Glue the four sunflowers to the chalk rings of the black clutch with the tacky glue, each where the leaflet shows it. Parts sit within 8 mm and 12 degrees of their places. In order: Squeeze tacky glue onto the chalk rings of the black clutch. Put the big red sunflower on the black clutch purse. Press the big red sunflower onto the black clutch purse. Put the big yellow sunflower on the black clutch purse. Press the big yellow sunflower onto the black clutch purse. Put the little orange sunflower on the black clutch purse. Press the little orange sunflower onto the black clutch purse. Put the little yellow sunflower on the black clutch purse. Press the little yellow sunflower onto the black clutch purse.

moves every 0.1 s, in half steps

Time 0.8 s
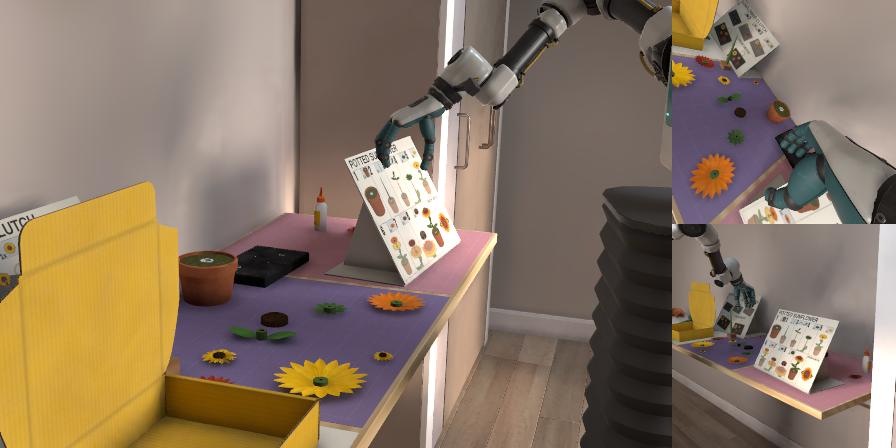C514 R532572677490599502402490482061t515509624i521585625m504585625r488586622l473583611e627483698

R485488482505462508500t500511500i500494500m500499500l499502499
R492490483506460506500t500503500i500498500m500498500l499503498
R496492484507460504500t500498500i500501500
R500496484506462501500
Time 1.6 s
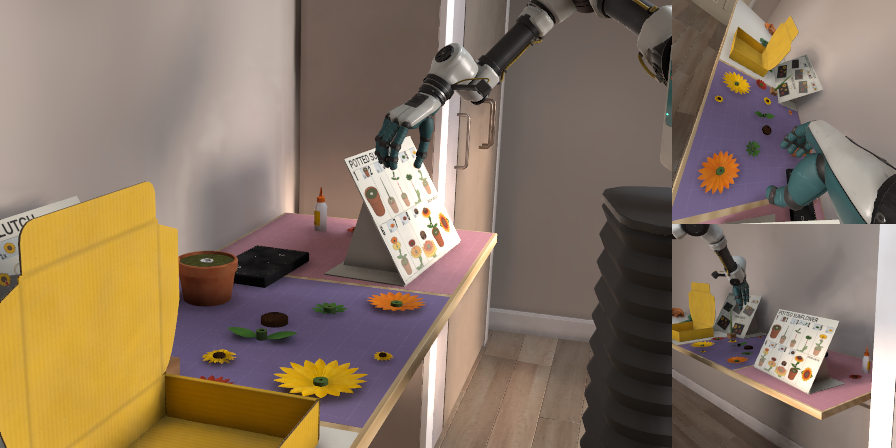C514 R533572672486599504427492432058t515510625i521583625m504583625r488584622l473582611e622482696

R522504495507462493500
R527506498510462492500
R529506502509462489500
R532506505508464486500l499504498
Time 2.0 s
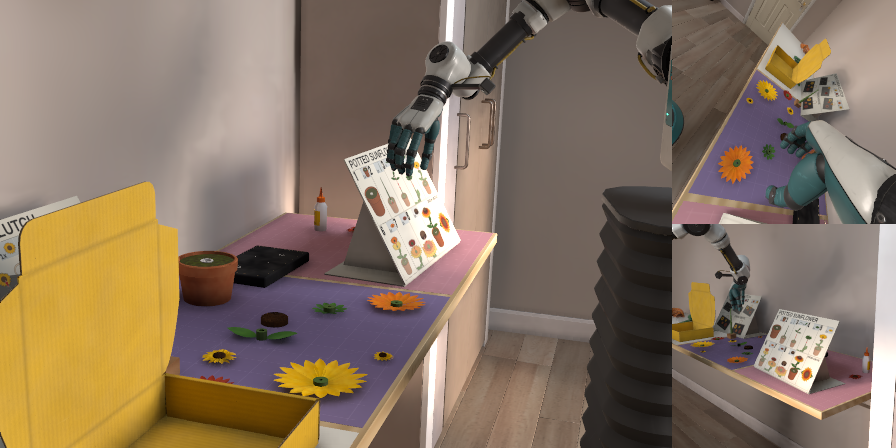C514 R538573672491599507449501414058t515510625i521583625m504583625r488584622l473583611e619482695

R535506508508464486500l499504498
R538506511509464485500l499504498
R542506516510466483500l499503498
R542504519510466480500l499503498
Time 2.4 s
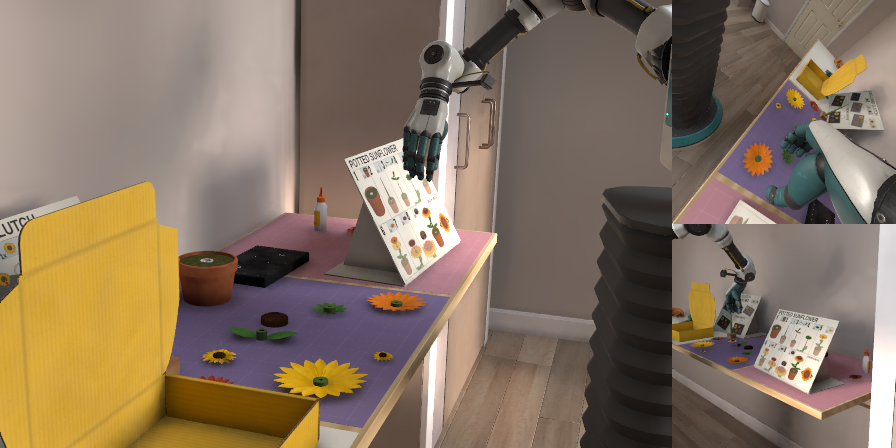C514 R546575676499599512472512405058t515510625i521583625m504583625r488584622l473583611e616481693

R545502523510468480500l499503498
R545500525511468478500l499504498
R546496528510470476500l499504498
R547494534511470474500l499504498
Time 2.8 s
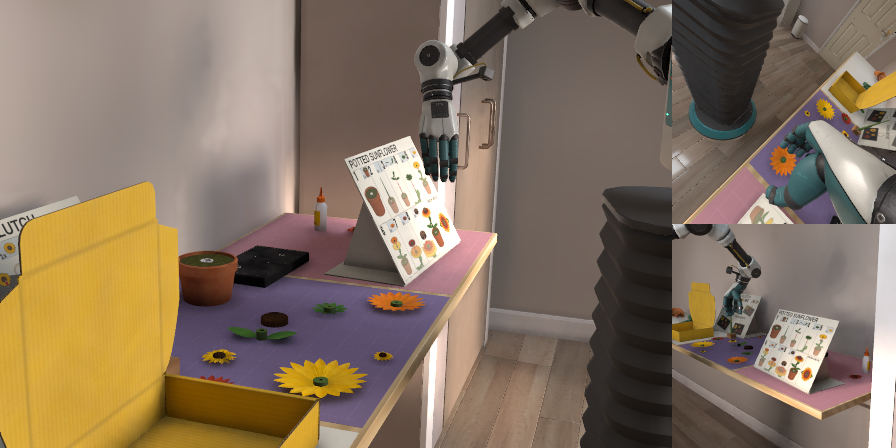C514 R556576682511597520497521402058t515510625i521583625m504583625r488584622l473583611e613481692

R548490536511472474500l499503498
R547486538511474471500l499503498
R546482540512476470500l499503498
R545478542512478470500l499504498
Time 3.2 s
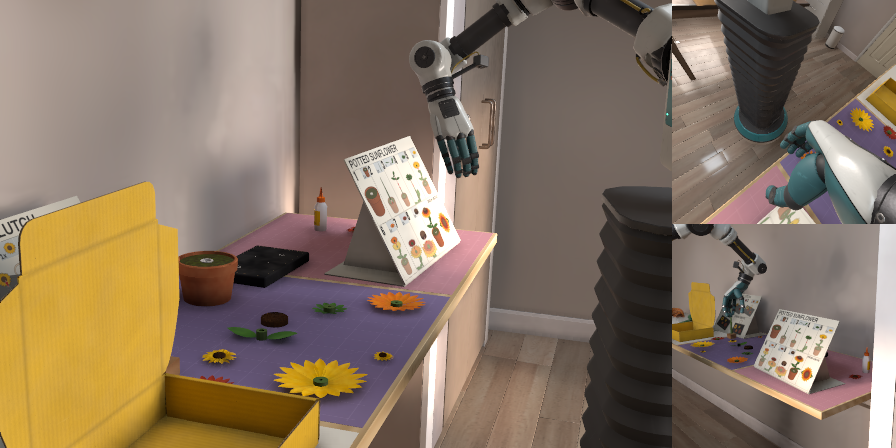C514 R566573692525592531520527406058t515510625i521583625m504583625r488584622l473582611e610481690

R545474542513478468500l499504498
R546468544511480467500l499504498
R542462542512482465500
R539456543512484465500l499503498
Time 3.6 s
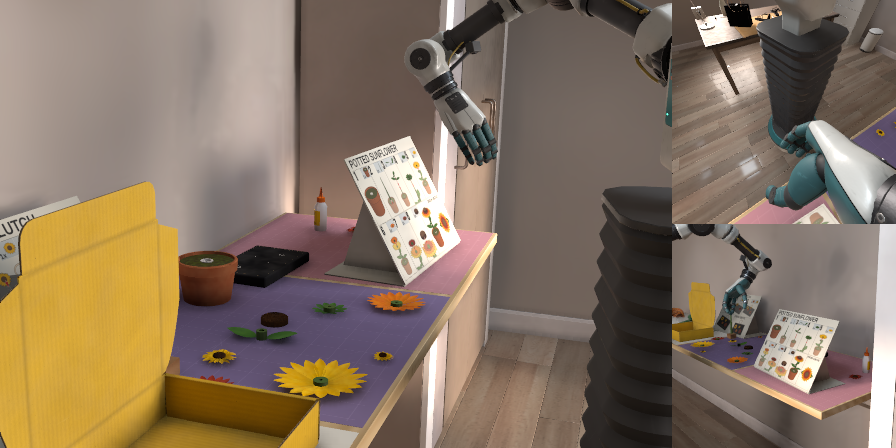C514 R575567702540581543540527412058t515510625i521583625m504583625r488584622l473583611e607482689

R539452540513486463500l499503498
R537448539513488463500l499503498
R534444537514490462500l499504498
R526448530514492466500l499504498
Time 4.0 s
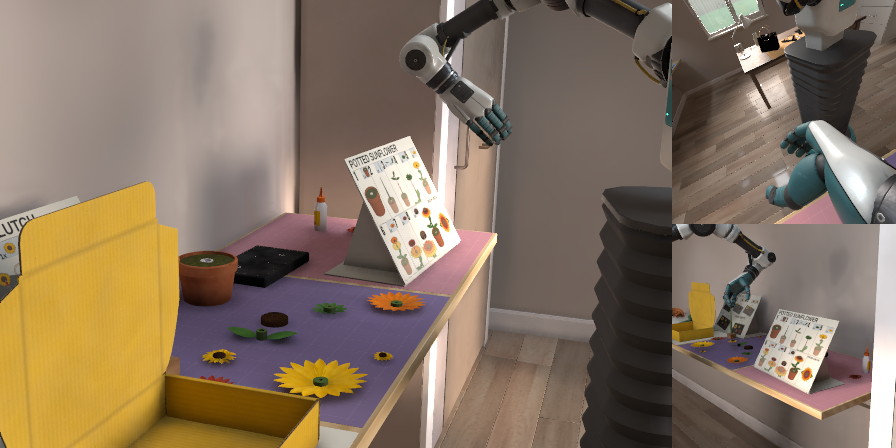C514 R583556711555565554553523418058t515510625i521583625m504583625r488584622l473582611e604482687

R521456520511496474500l499504498
R513470510505498484500
R506484501502500492500
hold
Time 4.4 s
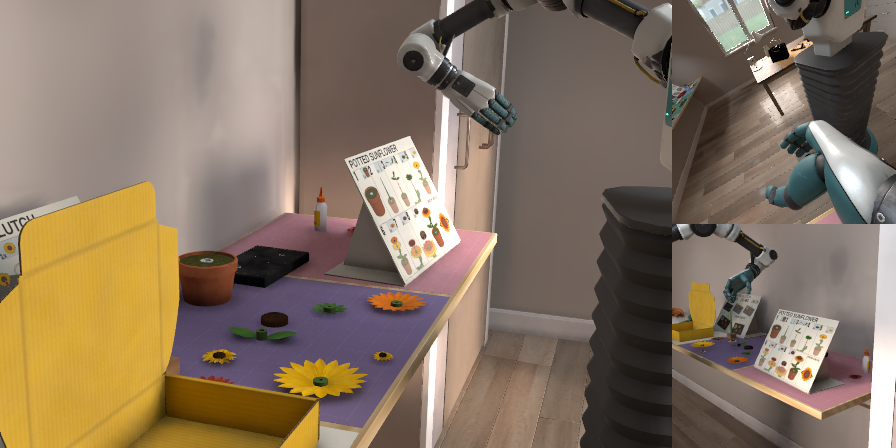C514 R585551713560557556556520420058t515510625i521583625m504583625r488584622l473583611e603482686

R502498497
hold
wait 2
R505496496
R505494496
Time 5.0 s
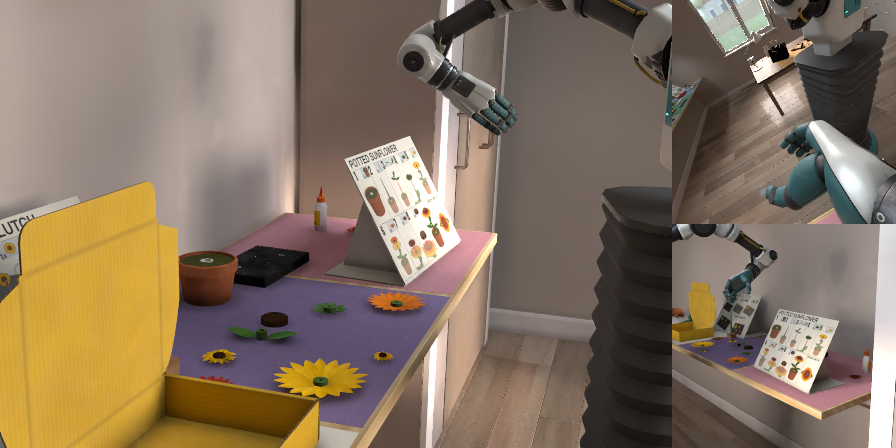C514 R585551713560557556556520420058t515510625i521583625m504583625r488584622l473583611e603482686

hold
hold
R502496497
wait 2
B500499501
B499496503
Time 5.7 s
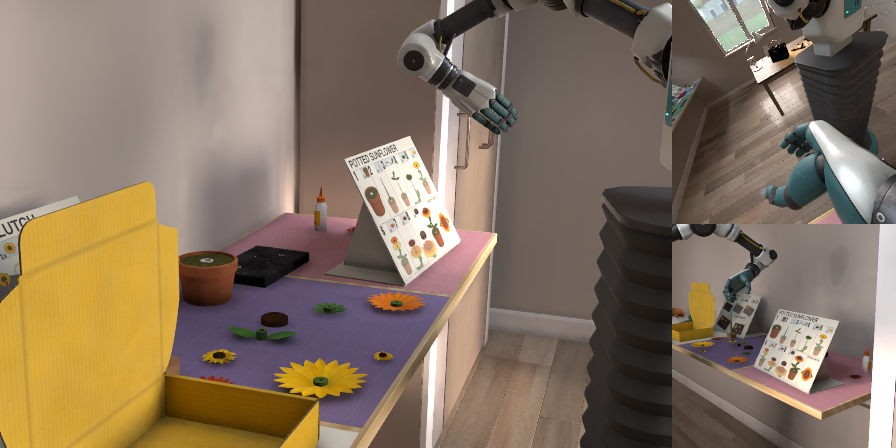C514 R585551713560557557556520420058t515510625i521583625m504583625r488584622l473583611e603482686

B497492506
B496489509
R504498500 B496486512
B495483514
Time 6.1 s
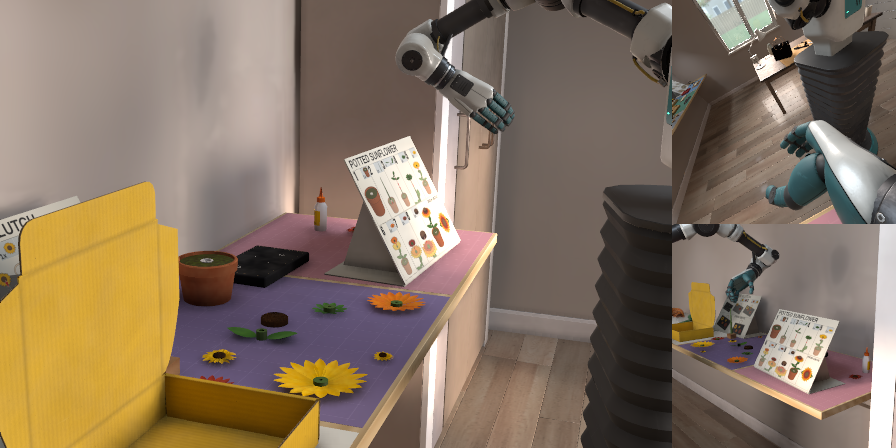C514 R583551717558557558559520422058t515510625i521583625m504583625r488584622l473583611e602482689

B494480517
B493477519
B492474521
B492471523
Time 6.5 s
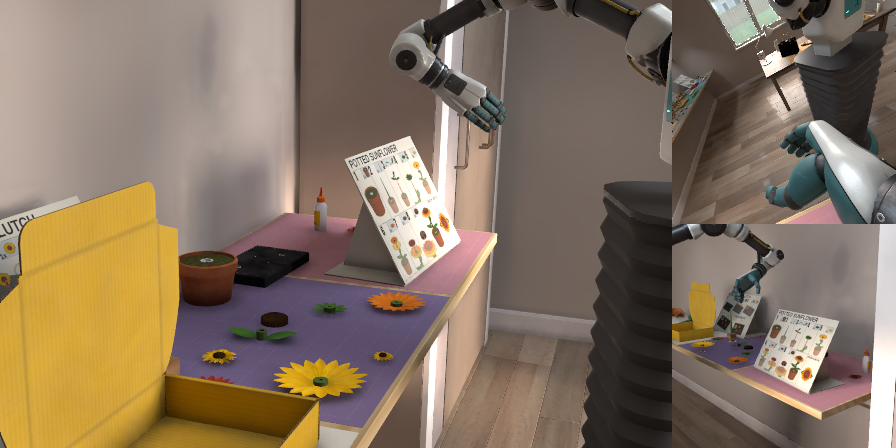C514 R580551722555557562563520425058t515510625i521583625m504583625r488584622l473583611e600482696

B491468526
B490467528
B490464530
B490462531
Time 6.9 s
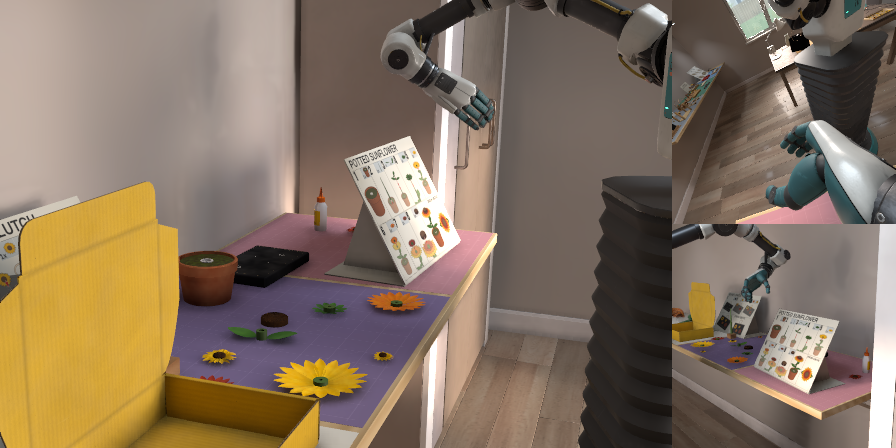C514 R574551731549557566570520431058t515510625i521583625m504583625r488584622l473583611e597482706

B489461532
B488459534
B488458534
B488456536
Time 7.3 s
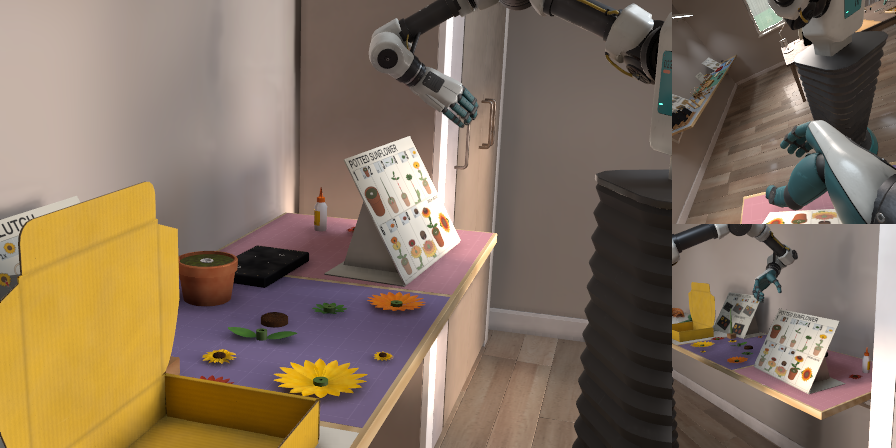C514 R566551740542557571576520439058t515510625i521583625m504583625r488584622l473583611e591482717

B488456536
B487455537
B487454537
B487454537
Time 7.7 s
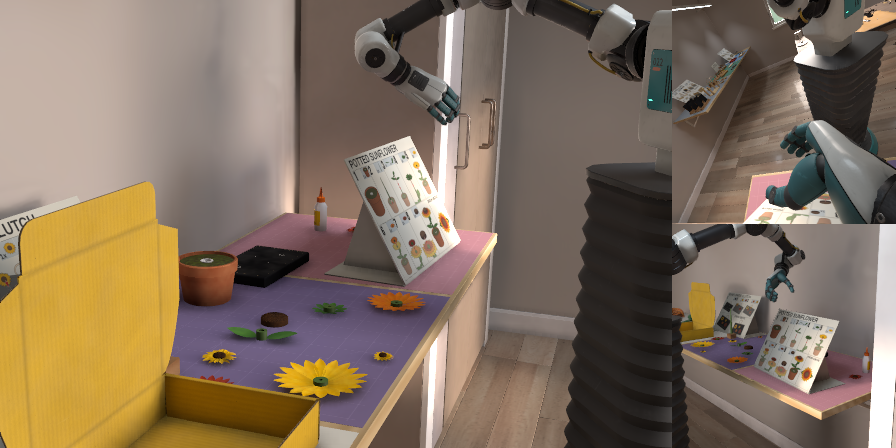C514 R556551749534557575583520448058t515510625i521583625m504583625r488584622l473583611e584482729

B488455537
B488455537
B487455537
B487457536
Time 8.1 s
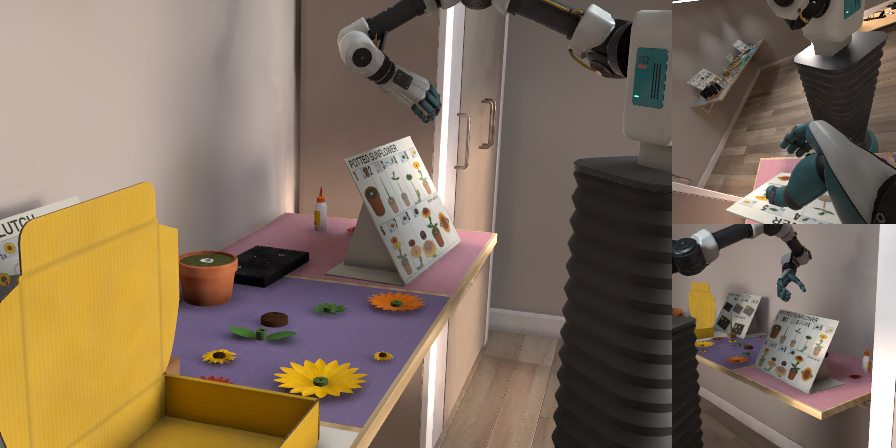C514 R545551757525557578588520457058t515510625i521583625m504583625r488584622l473583611e575482740

B488458535
B489459533
B489460532
B489462532
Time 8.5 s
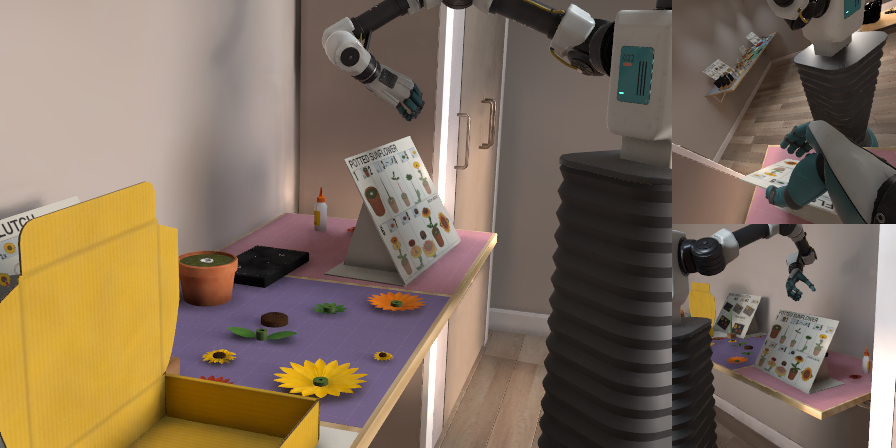C514 R535551763517557581592520466058t515510625i521583625m504583625r488584622l473583611e566482749

B490464530
B490465528
B491469525
B492471524
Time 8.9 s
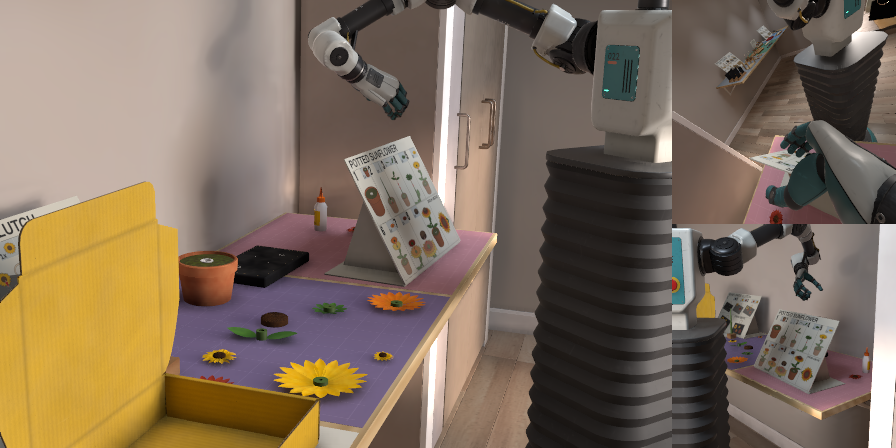C514 R526551767510557582594520474058t515510625i521583625m504583625r488584622l473583611e558482756

B493474522
B493476520
B493479517
B494482515
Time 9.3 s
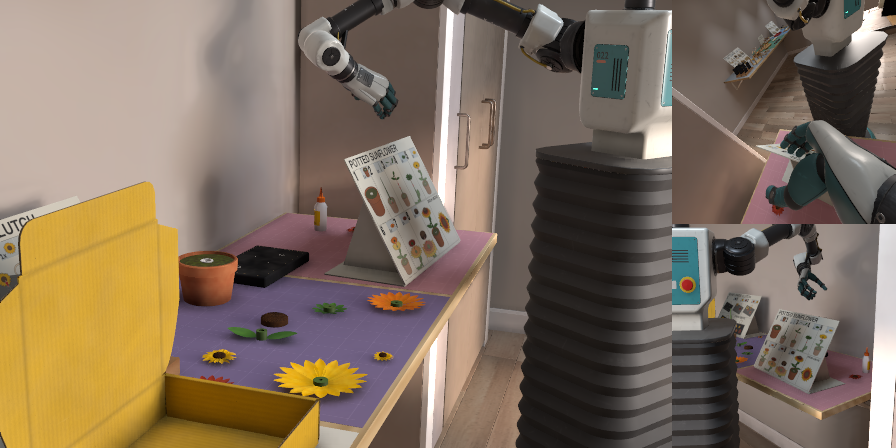C514 R519551769505557582596520480058t515510625i521583625m504583625r488584622l473583611e552482761

B496486512
B497488510
B497491507
B498495504
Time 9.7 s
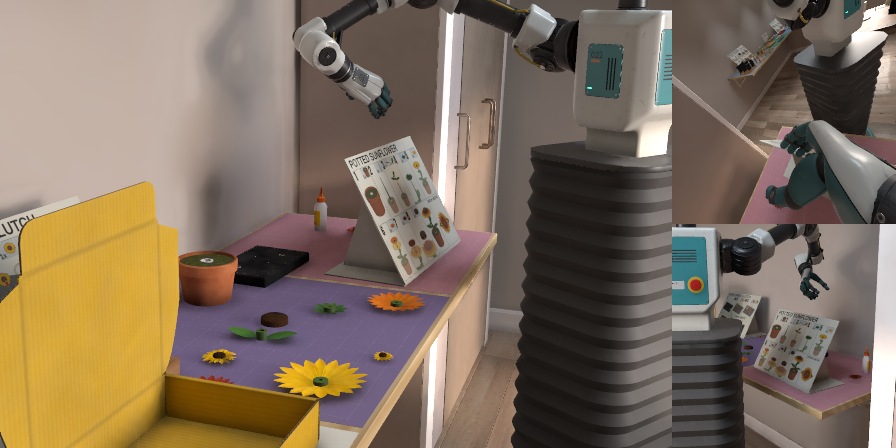C514 R516551770503557582596520482058t515510625i521583625m504583625r488584622l473583611e549482763

hold
hold
B500499501
B499498502
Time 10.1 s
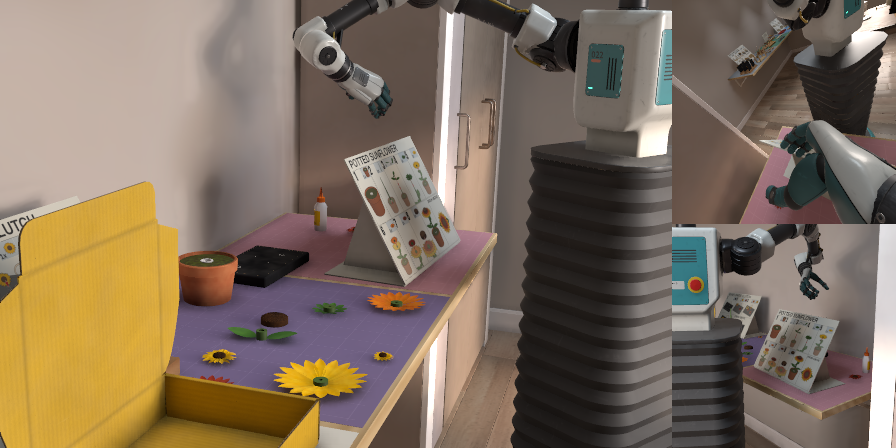C514 R516551770503557582596520483058t515510625i521583625m504583625r488584622l473583611e548482763

B499497503
B499496503
B499495504
B498494505
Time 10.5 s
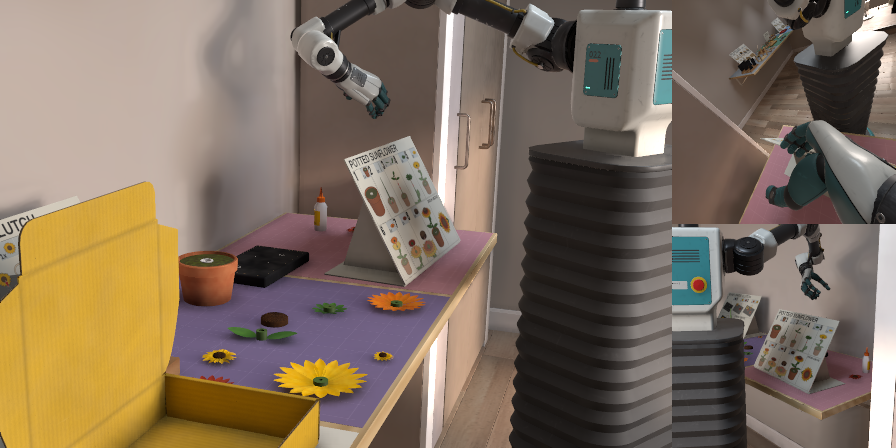C514 R515551771502557582597520484058t515510625i521583625m504583625r488584622l473583611e547482764

B498493505
B498493506
B498493506
B497492507
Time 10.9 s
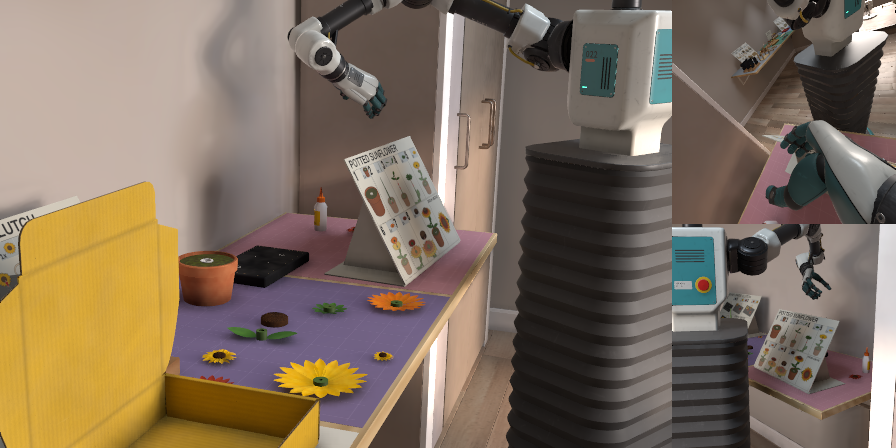C514 R513551771500557582597520485058t515510625i521583625m504583625r488584622l473583611e545482765

B497491507
B497491508
B497491508
B497490508
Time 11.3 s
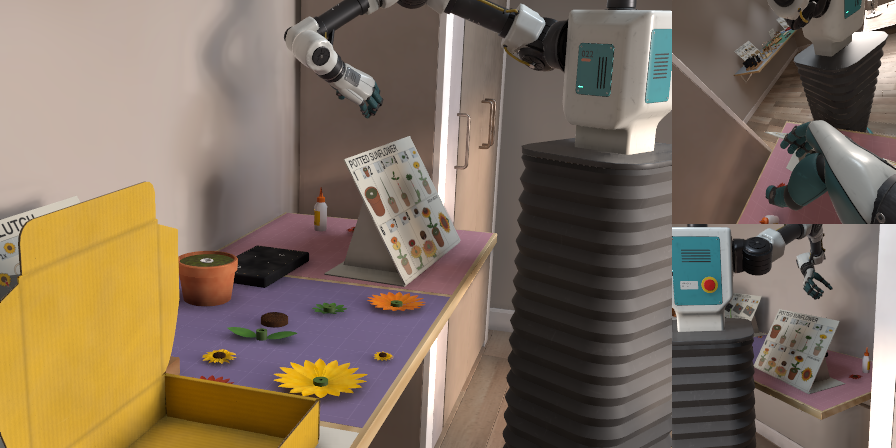C514 R510551772498557582597520488058t515510625i521583625m504583625r488584622l473583611e543482766

B497490508
B497490508
B497490508
B497489508
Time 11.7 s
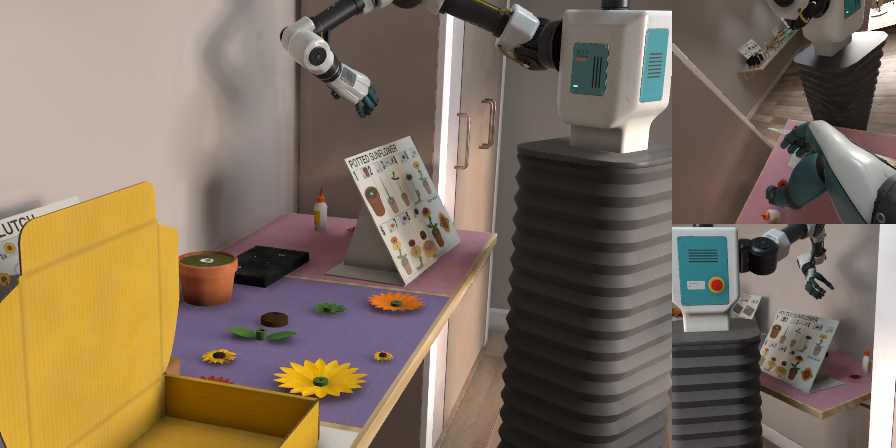C514 R507551773496557582597520490058t515510625i521583625m504583625r488584622l473583611e540482768

B497490509
B497490509
B497490508
B497490507
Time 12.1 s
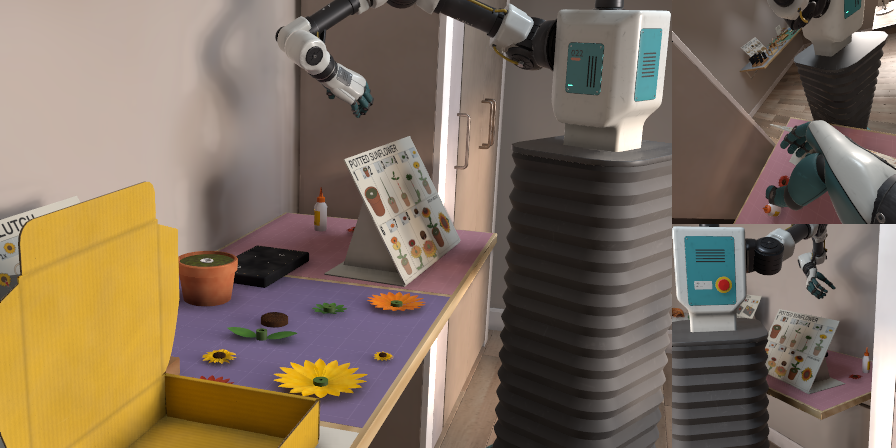C514 R504551773494557582598520493058t515510625i521583625m504583625r488584622l473583611e537482769

B497491507
B497492507
B498492507
B498492507
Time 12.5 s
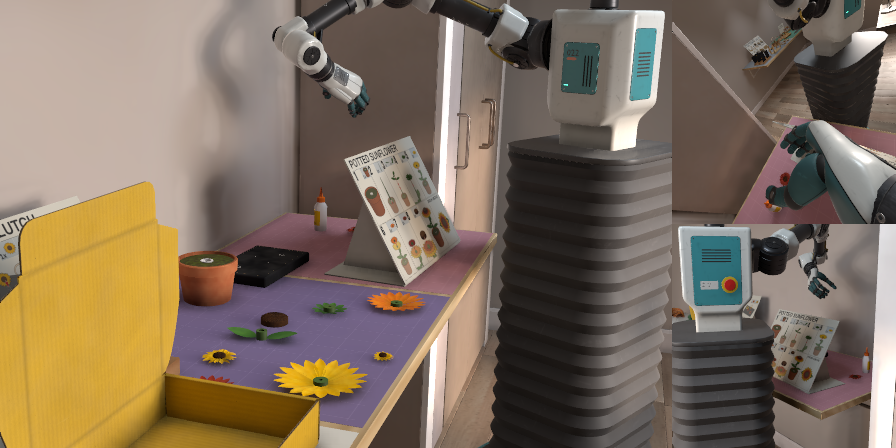C514 R502551774493557582598520495058t515510625i521583625m504583625r488584622l473583611e535482771

B498493506
B498494505
B498495504
B498496504
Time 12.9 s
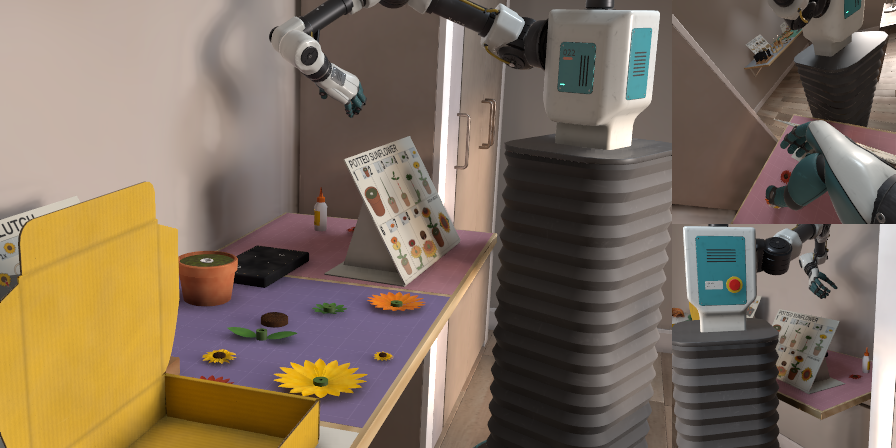C514 R500551774491557582598520496058t515510625i521583625m504583625r488584622l473583611e533482771

B499496503
B499497502
hold
B500499501
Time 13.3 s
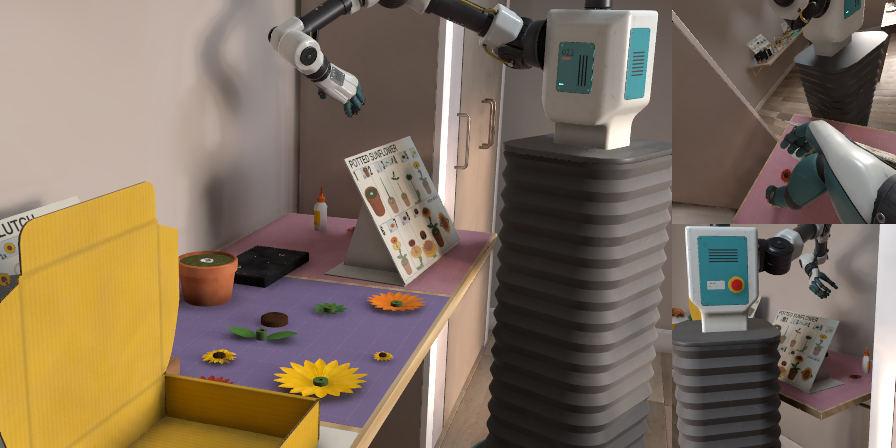C514 R499551774491557582598520497058t515510625i521583625m504583625r488584622l473583611e532482772

hold
hold
hold
hold
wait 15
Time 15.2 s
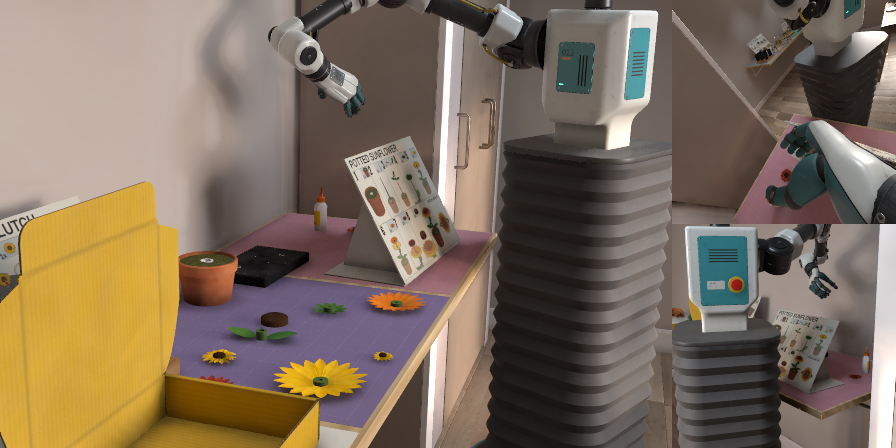C514 R499551774491557582598520497058t515510625i521583625m504583625r488584622l473583611e532482772

R504502500
R504512500e497518501
R503524499e497532501
R503538499e496546502
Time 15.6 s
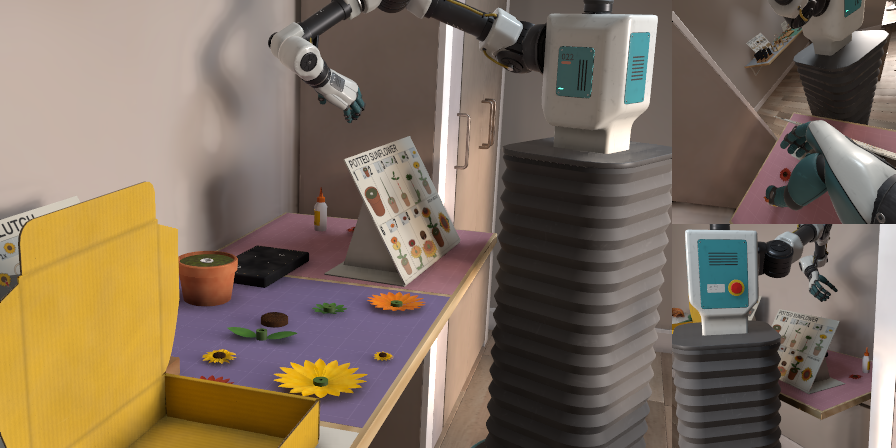C514 R499555774491557582598520497058t515510625i521583625m504583625r488584622l473583611e532485772

R503544499e496550502
R503552499e495554501
R504550500e495554501
R504542500e495550504
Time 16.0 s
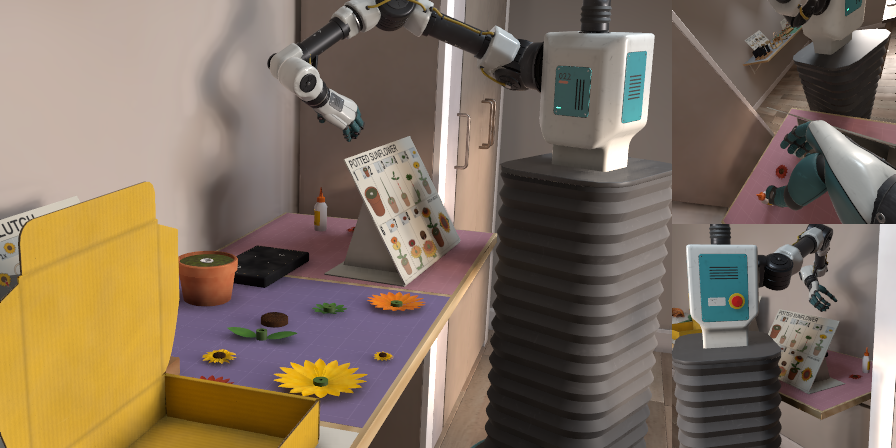C514 R499567774491557582598520497058t515510625i521583625m504583625r488584622l473583611e531495772

R504540500500500500500e495548504
R503542499e495548501
R503538499e495546501
R503538499e493546503
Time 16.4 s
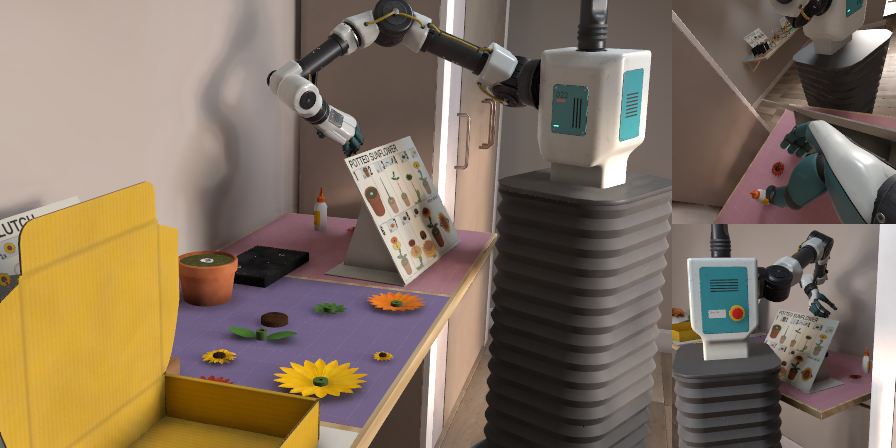C514 R499576774491557582598520497058t515510625i521583625m504583625r488584622l473583611e530504772

R504540500e495546504
R504542500e493548503
R503538499e493546503
R503540499e493548503
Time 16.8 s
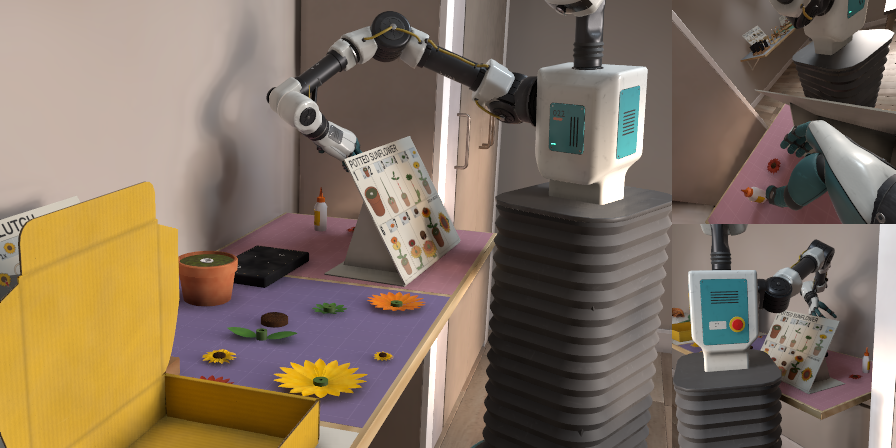C514 R499585774491557582598520497058t515510625i521583625m504583625r488584622l473583611e529513773

R504542500e492548505
R503540502e492546505
R503536502e492544505
R504534500e494542506
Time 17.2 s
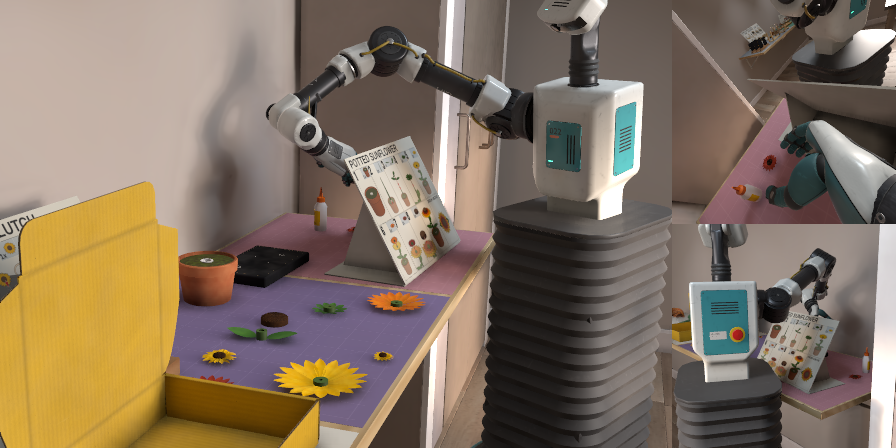C514 R499594774491557582598520497058t515510625i521583625m504583625r488584622l473583611e528522774

R504532500e494542506
R504524500e496538510
R504512500e499528509
hold
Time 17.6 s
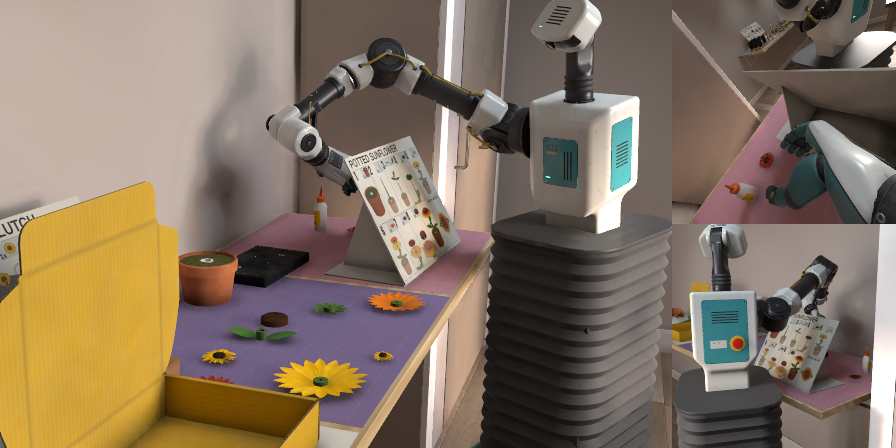C514 R499599774491557582598520497058t515510625i521583625m504583625r488584622l473583611e528529776

hold
R504496500
hold
hold
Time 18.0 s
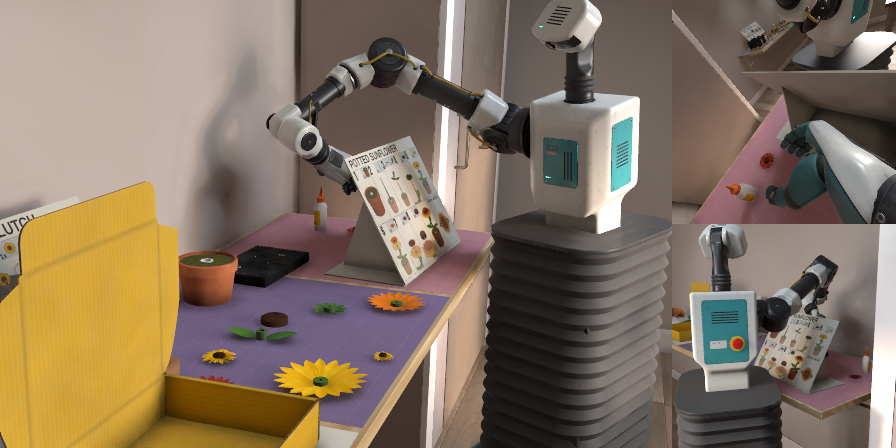C514 R500598774491557582598520497058t515510625i521583625m504583625r488584622l473583611e528529776

R501514510505496499500
R500530523509490496500
R499544537513482494500
R498552546516478493500
